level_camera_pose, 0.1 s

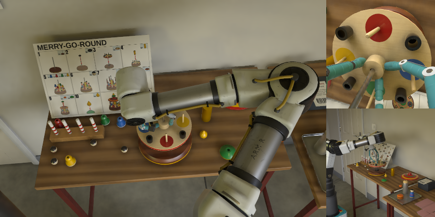R -48 843 552, 19 95 25, -94 10 31, 30, tips 0 -36 205, 15 4 199, -13 4 198. Base. Camera 979, -4 81 58, 100 4 0
R488711388519595525406510531030t500500500i500500500m500500500 B500500500

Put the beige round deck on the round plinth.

R488722388518595525405510531016t500520497i491485495m506490496
